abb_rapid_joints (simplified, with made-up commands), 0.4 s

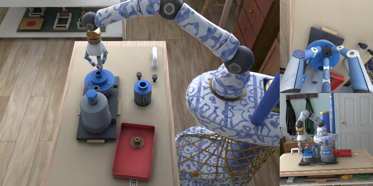R joints 15 57 28 59 -25 69 -172, 666 -14 960, 0 0 -100, -100 -6 0, 33, tips 0 -25 147, 22 12 147, -21 12 146. Torso joints 581. Base. Camera 268 817 1874, 14 -60 -78, -97 -23 0
MoveAbsJ [14.6,57.2,28.2,59.3,-25.4,69.0,-172.2], v10, fine, tool0;
g_MoveTo 33.2;
Set_thumb [0.0,-24.7,147.0];
Set_index [21.6,12.0,146.6];
Set_middle [-21.2,12.1,146.1];
Set_torso [581.1];
Set_base [0.0,0.0,0.0];

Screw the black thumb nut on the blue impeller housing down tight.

MoveAbsJ [24.5,64.3,53.1,59.6,-48.5,75.6,-172.2], v300, fine, tool0;
Set_thumb [0.0,-24.6,147.0];
Set_index [21.7,11.9,146.6];
Set_middle [-20.6,12.1,145.9];
Set_torso [582.6];
